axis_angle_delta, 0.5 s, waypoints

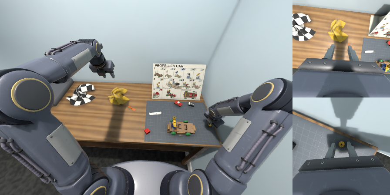R 443 -435 39, 16 -30 -94, -89 -46 0, 38. L 569 253 331, 41 0 -91, 0 -100 0, 43. Base. Camera 51 3 728, 66 3 -75, 5 -100 0

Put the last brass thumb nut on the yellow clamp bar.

right position: 0.1 -0.3 -2.0; rotation: 0.00 0.14 0.99 1.1
left position: 0.0 0.0 0.0; rotation: -0.87 0.49 0.05 0.1
base: 0.0 0.0 0.0
